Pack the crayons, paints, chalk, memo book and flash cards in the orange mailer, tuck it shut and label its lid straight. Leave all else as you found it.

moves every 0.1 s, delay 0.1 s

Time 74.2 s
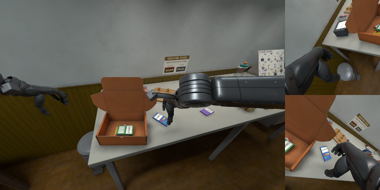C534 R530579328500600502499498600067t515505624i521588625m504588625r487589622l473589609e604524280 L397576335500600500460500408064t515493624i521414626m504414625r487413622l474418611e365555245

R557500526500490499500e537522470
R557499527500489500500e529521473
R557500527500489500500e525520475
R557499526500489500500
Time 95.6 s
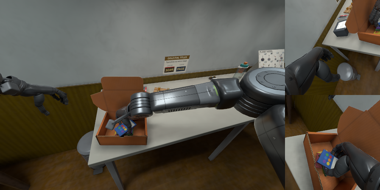C534 R477598326499600502432498573059t515507624i521581625m504582625r487582622l472579609e571531298 L398575335500600500460500408064t515493624i521414626m504414625r487413622l474418611e365554244

Rm500506500
Rt501500500l500505499
Rt500503500
hold
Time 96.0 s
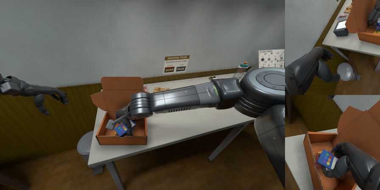C534 R477598326499600502432498573069t515503624i521587625m504587625r487588622l472589609e571531298 L398575335500600500460500408064t515493624i521414626m504414625r487413622l474418611e365554244

Rt500503500
R501498500
hold
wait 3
R501477496t500498500i500503500m500503500r501502499l501500500 L508493502503508501500t500502500i500497500m500497500r500497500l499491498
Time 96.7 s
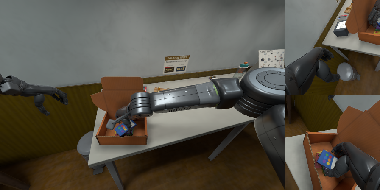C534 R477598326499600502432498573066t515506624i521587625m504587625r487588622l472590609e571531298 L397575335500600500460500408064t515493624i521414626m504414625r487413622l474418611e365554244

R503457493500499500500t500496500i500505500m500505500r501504499l501502500 L514488504506515502500t500505500i500494500m500494500r500494500l499490497
R511449492503494500500t500496500e515477487 L518485505508519502500l499490497
R521459492505489500500l500503499e525482485 L517485505508519501500
R528470493507485500500e535492485 L518486506508519501500
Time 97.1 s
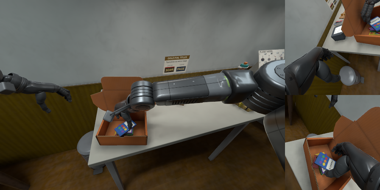C534 R478585324499600503430497571073t515503624i521591625m504591625r488591621l473591608e575525295 L401572337499600506446505416073t515497624i521409626m504409625r487408622l473410609e366554246

R531479495508483499500 L518486506508519501500
R532484496509482499500 L517487506509519502500
R532485497509482499500 L516487505508519502500
R531484498508483500500 L515486505508519501500
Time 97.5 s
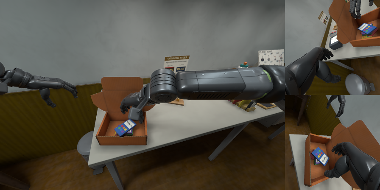C534 R489576323498599513416491554075t515502624i521592625m504592625r488592621l473593608e589524290 L408567340500598517426512434075t515498624i521408626m504408625r487408622l473407608e368554251

R531484500508483500500 L516486505508519501500
R531484502508482499500 L516487505508519502500
R530484504508482499500 L516487505508519502500
R530483506509482499500e524514486 L516486506508519502500
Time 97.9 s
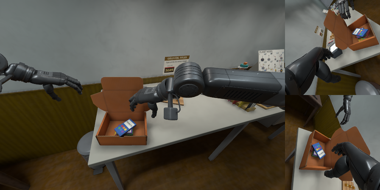C534 R501570324494597523406486531075t515502624i521592625m504592625r488592621l473593608e602529284 L414562343504596527411516457075t515498624i521408626m504408625r487408622l473407608e370554256

R530484508509482499500e520514488 L516486506508519501500
R529483510509482499500e517515490 L517487506508519501500
R529483511508482499500e513515493 L516486506508519501500
R529483512508483499500e510514495 L516486506508519502500
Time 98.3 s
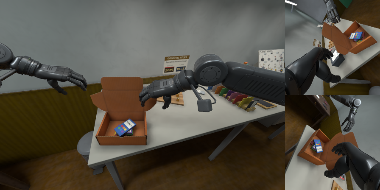C534 R512564327488594533401485506075t515502624i521592625m504592625r488592621l473593608e610535279 L420557346511593536403518483075t515498624i521408626m504408625r487408622l473407608e374554263

R527484511508484500500e507510496 L516486505508518502500
R518489507506489500500e503507499 L511491503505512501500
Re501503500 L505495501
hold
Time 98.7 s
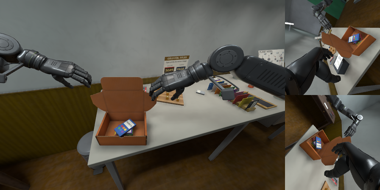C534 R521558332480590539402486483075t515502624i521592625m504592625r488592621l473593608e613539277 L426553348518589541402516508075t515498624i521408626m504408625r487408622l473407608e378552271

hold
hold
hold
hold
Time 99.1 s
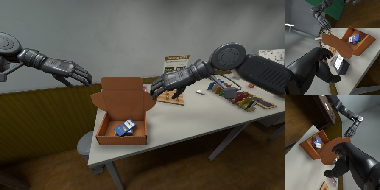C534 R521558332480590539402486483075t515502624i521592625m504592625r488592621l473593608e614539277 L426553348518589541402516508075t515498624i521408626m504408625r487408622l473407608e379552271

R501500500
L500499499
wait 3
B497502500
B488510500
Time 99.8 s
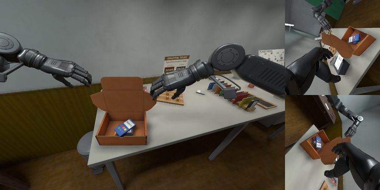C534 R521558332481590539402486483075t515502624i521592625m504592625r488592621l473593608e614539277 L426553348518589541402516508075t515498624i521408626m504408625r487408622l473407608e379552271

B476520499
B465529498
B458535499
B456536499
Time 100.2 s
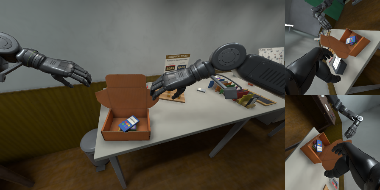C535 R521558331480590539402486483075t515502624i521592625m504592625r488592621l473593608e613539275 L425553347518589541402516508075t515498624i521408626m504408625r487408622l473407608e377552268

B461532499
B471525499
B484514499
hold
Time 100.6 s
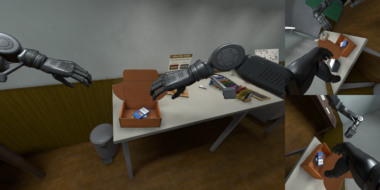C534 R522557333481590539402487483075t515502624i521592625m504592625r488592621l473593608e615540279 L426553349519589542402517508075t515498624i521408626m504408625r487408622l473407608e380553273

hold
L503499501
hold
hold
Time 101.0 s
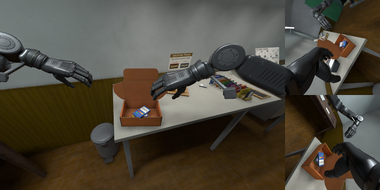C535 R522558333480590538402486484075t515502624i521592625m504592625r488592621l473593608e613539276 L426553349518589541402516508075t515498624i521408626m504408625r487408622l473407608e378552270

hold
hold
hold
hold
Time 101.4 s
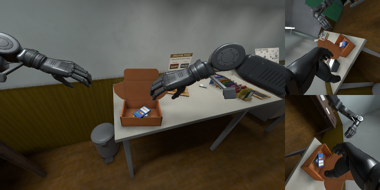C534 R521558332481590539402486483075t515502624i521592625m504592625r488592621l473593608e614539277 L426553348518589541402516508075t515498624i521408626m504408625r487408622l473407608e379552271

hold
hold
R502498512503493500500 L517500505503507501500
R505497526506487500500 L533501513506515501500
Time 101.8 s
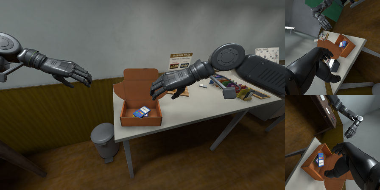C534 R521558332481590539402486483075t515502624i521592625m504592625r488592621l473593608e614539277 L426553348518589541402516508075t515498624i521408626m504408625r487408622l473407608e379552271

R506498535508483500500 L545503518508520502500
R506498535509483500500 L544503519508520502500
R505497533509482499500e476504521 L543502517509519502500
R505496533509482499500e473499520 L543501515509519502500
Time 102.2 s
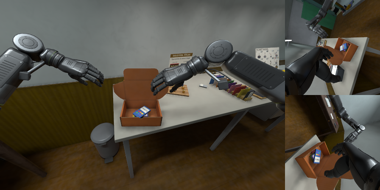C535 R523557344473586542408489463075t515502624i521592625m504592625r488592621l473593608e607543283 L440554355526586544406512531075t515498624i521408626m504408625r487408622l473407608e388552281

R505496533508483499500e469499521 L542501515508519502500
R505496534509483499500e464499522 L542501517508520502500
R505498534509483499500e459497522 L542503518508520501500
R505497533508484499500 L541502517508518501500
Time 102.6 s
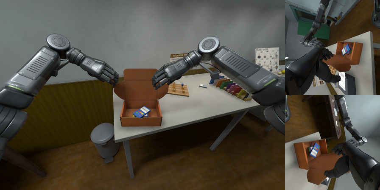C534 R524556358463582544419495442075t515502624i521592625m504592625r488592621l473593608e596543292 L457555362536582545417506556075t515498624i521408626m504408625r487408622l473407608e403550292

R503497521505490500500 L528500510506512501500
R501497508503496500500
hold
hold
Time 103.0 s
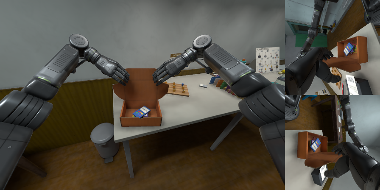C535 R525555367456579544429500429075t515502624i521592625m504592625r488592621l473593608e583541297 L468555366543579544429500570075t515498624i521408626m504408625r487408622l473407608e416546297

hold
L500500499
R500502499t500503500i500497500m500497500r500496500l500493502 L500502499t500497500i500502500m500503500r500501499l500502501
R501511499499499499500t500505500i500494500m500495500r500494500l500491502 L499511499499500501500t500495500i500504500m500505500r500504499l500504501
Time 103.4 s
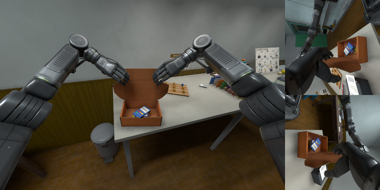C534 R525555367457579544429500430075t515502624i521592625m504592625r488592621l473593608e584541297 L468555366543579544428500570075t515498624i521408626m504408625r487408622l473407608e416546297

R501522500t500505500m500495500l500492501 L497522499t500495500r500504500l500505501
R501526501498499498500t500505500i500494500m500495500r500494500l500495500 L497527500498500502500t500495500i500504500m500505500r500506500l500505501
R502524501498500498500t500505500i500495500m500495500r500495500l500496500 L497524501498500502500t500495500i500504500m500505500r500505500l500506500e499509500
R502516500498500498500t500505500i500495500m500495500r500495500l500496500 L498516501498500502500i500504500m500505500r500505500l500506500
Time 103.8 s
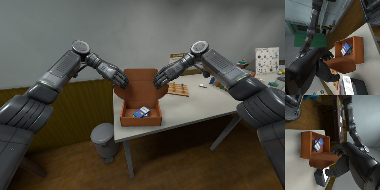C534 R525563367457580542429500429064t515507624i521586625m504587625r488585621l473583609e584544298 L467563367542580543428500570065t515493624i521413626m504413625r487412622l473412609e415551297

R503511499499500498500t500505500i500495500m500495500r499495500l500496500 L497510500t500496500i500504500m500505500r500505500
R502504500t500504500i500495500m500495500r499495500l500496500 L497504499499500501500t500496500i500504500m500505500r500505500l500505500
R502501500t500499500i500495500m500495500r500495500l500496500 L497501499t500496500i500505500m500505500r500505500l500505500
R502499500499500499500i500495500m500495500r500495500l500496500 L498499499499500501500t500496500i500505500m500505500r500505500l500505500
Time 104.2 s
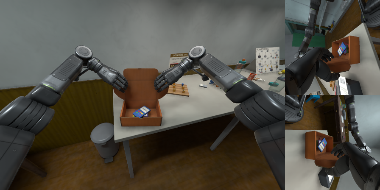C535 R526568368459582541430500429051t515513624i521578625m504580625r487578621l473578609e583546298 L466568367540582541428500570053t515487624i521418626m504420626r487420621l473420609e415551297

R503498499498501499500t500497500i500495500m500496500r500495500l500496500 L498498499499499502500t500496500i500505500m500505500r500505500l500505500
R502498497497502498500i500495500m500496500r500496500l500496500 L498498497498498502500t500496500i500505500m500505500r500505500l500505500
R502498495497503497500i500495500m500496500r500496500l500496500 L498498495497497503500t500496500i500506500m500505500r500505500l500505500
R501498494496506496500i500495500m500496500r500496500l500495500 L499498494496494504500t500496500i500506500m500505500r500505500l500505500
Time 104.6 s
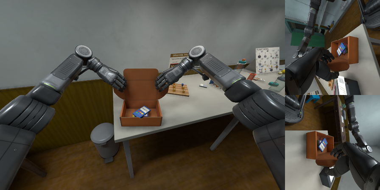C535 R527568368461583539429500430048t515510624i521573625m504575625r487573621l473574609e582546298 L465568367538583540428500569044t515483624i521424626m504426626r487425621l473426609e415550297

R500498494495509495500i500495500m500496500r500496500l500495500 L500498494495491504500t500501500i500506500m500505500r500505500l500505500
R499498493494511495500i500495500m500496500r500496500l500495500e506494496 L501498493494489504500i500506500m500505500r500505500l500499500
R499498493494512495500i500495500m500496500r500496500l500500499 L501499493493488504500i500506500m500506500r500505500l500499500
R498498492495513497500i500495500m500496500r500496500l500501500 L502499492495487504500i500506500m500506500r500505500
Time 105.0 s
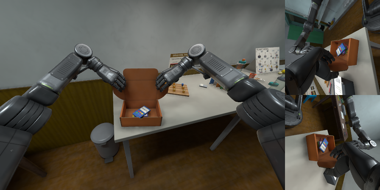C535 R528568366470588537422500438044t515509624i521567625m504570625r487568621l472568609e584544297 L465568365530587538421500561036t515483624i521431626m504432626r487431621l473430609e413550296

R498499492497513498500i500495500m500496500r500496500 L502499492497486503500i500506500m500506500r500505500
R496499491499514499500i500495500m500496500r500496500 L504499491498485501500i500506500m500506500r500505500
R495499491500515500500i500495500m500496500r500496500 L505499491499484500500i500506500m500506500r500505500
R493499491500516501500i500495500m500496500r500496500 L507499491500484500500i500507500m500506500r500505500l499500500e482503490
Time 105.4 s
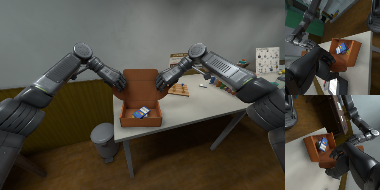C535 R527568363481591538411501455038t514508624i521560625m504564625r487562621l473570609e592543293 L466568362518591538410500543030t514485624i521440626m504441626r487438622l473428609e406552293

R491499491500516500500i500495500m500496500r500496500 L509499491500483500500i500507500m500506500r500505500
R488498491500517500500i500495500m500496500r500496500e510492493 L512498491500482500500t501498500i500507499m500506499r500505500
R486498492500518500500i500494500m500496500r500496500e508490493 L514498492500481499500t501492499i499503498m500501499r500509500l499500500
R486498493500518501500m500496500r500495500e505490495 L515498493500482499500t501485498i499504497m500500498
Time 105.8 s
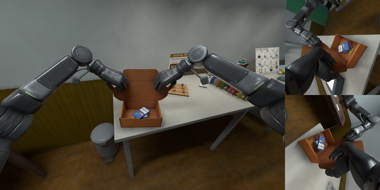C535 R524568360490591541403500476035t515507624i521554626m504559625r487558621l473569609e598541290 L469568359508591541402500521023t515486624i521448625m504448625r487444622l473428609e400552290

R486499495500518500500m500495500r500495500e502490496 L514499495500483499500t502479496i499505497m500501498l500501500
R488499498500516500500m500495500r500495500e499491498 L512498497500485500500t501481497
R491499499500513500500m500495500e497490499 L509499499500486500500t501484497i500505499m500504500r500503500l500501500
R494499500500511500500t500509500i500497499m501500500r500496500e497493500 L506498500500488500500t500489498i500504500m500504500
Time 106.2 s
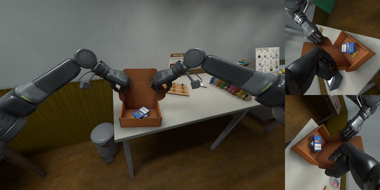C535 R520567359499591542400500499030t515507624i521550626m504554625r487552621l472569609e598537289 L473567358499591542400500499004t516470622i520453622m504449623r487450622l473429609e399551289

R494499499500510500500t501516499i499494498m500500499r500495500l500499500e497491499 L505498500501489500500t500491498i500505500m500505500l500501500
R496500499500507500500t501521498i499491496m500499498r500496500e497497501 L504499500500493500500t500489497i499507498m500505499
Rt501520498i499492497m500497499e498499501 Lt501488497i499508497m501505499
Rt501518497i499493497m500494499l500499500 Lt501487496
